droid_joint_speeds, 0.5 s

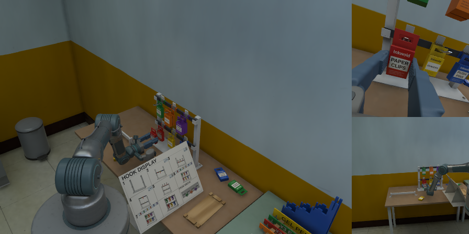R joints -29 94 65 -131 76 -16, 770 204 113, 95 -31 0, -31 -95 0, 49. Torso joints 349. Base. Camera -431 -656 1240, 72 43 -55, 52 -86 1

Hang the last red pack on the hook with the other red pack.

[0.05, 0.06, -0.16, -0.03, -0.08, -0.06, 0.50, 0.000, 0.000, 0.000, 0.000]
